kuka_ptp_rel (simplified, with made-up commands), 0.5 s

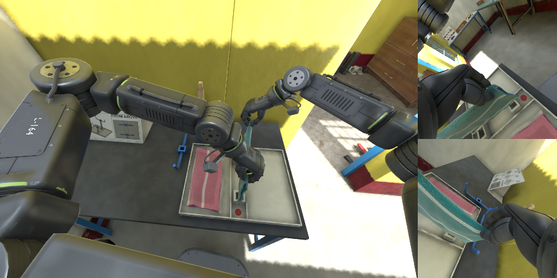R joints 84 32 -84 78 111 -64 -47, 562 -58 209, 0 0 -100, 4 100 0, 3, tips 15 34 103, 17 50 105, 3 50 105, -11 45 102, -23 46 92. L joints 97 29 -101 124 89 -45 4, 343 -49 209, 0 1 -100, 4 100 1, 4, tips 13 -33 103, 18 -49 106, 3 -49 105, -10 -44 102, -24 -45 92. Torso joints 747. Base. Camera 130 14 612, 63 12 -77, 19 -98 0

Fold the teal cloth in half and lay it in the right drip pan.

R: PTP_REL {A1 -7.14, A2 1.38, A3 0.40, A4 -3.46, A5 0.04, A6 0.12, A7 -11.37}
R: GRIP(0.0)
L: PTP_REL {A1 -8.82, A2 -9.57, A3 -3.58, A4 -6.75, A5 -17.68, A6 0.45, A7 13.71}
L: GRIP(0.0)
SET_torso({t1 1.6})
